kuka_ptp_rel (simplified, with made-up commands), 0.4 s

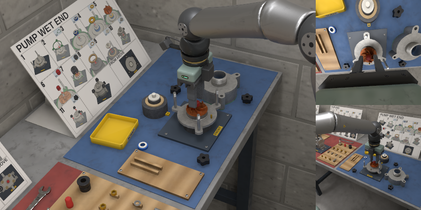R joints 44 24 21 91 -9 67 -21, 506 -244 961, 0 1 -100, 0 -100 -1, 31. Torso joints 404. Camera 71 607 1714, 43 -65 -62, -87 -49 -8

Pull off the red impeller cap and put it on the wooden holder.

PTP_REL {A1 -0.22, A2 0.20, A3 -0.17, A4 0.42, A5 -0.32, A6 -0.56, A7 0.24}
